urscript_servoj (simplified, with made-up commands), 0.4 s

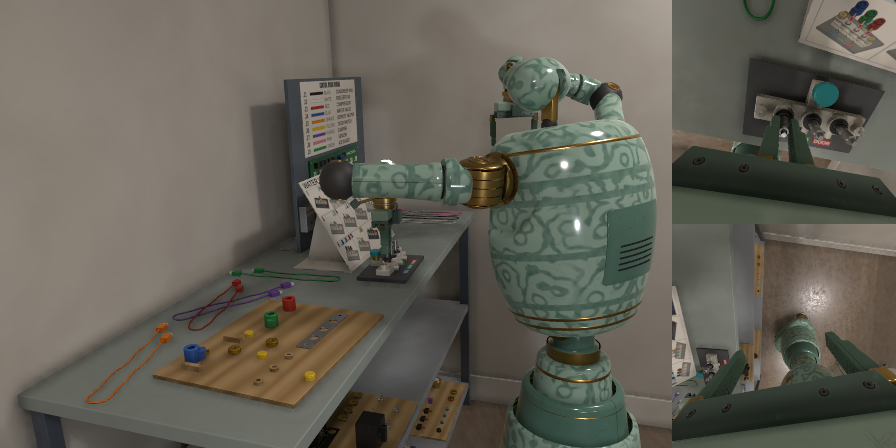R joints 140 50 -95 107 -107 134 -135, 408 -236 332, 0 0 -100, -57 -82 0, 110. L joints 107 57 -103 120 120 -99 130, 431 249 78, 1 -1 -100, 60 -80 1, 13. Torso joints 286. Base. Camera -852 1180 537, 83 -50 -23, -53 -85 -6
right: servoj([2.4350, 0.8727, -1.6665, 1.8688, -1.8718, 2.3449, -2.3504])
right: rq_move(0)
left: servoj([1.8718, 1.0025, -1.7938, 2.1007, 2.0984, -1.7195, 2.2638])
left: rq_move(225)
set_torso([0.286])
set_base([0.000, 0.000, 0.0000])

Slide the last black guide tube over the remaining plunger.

left: servoj([1.8565, 1.0034, -1.7962, 2.1015, 2.0767, -1.7069, 2.2604])
left: rq_move(255)
set_base([0.000, 0.000, -0.0001])
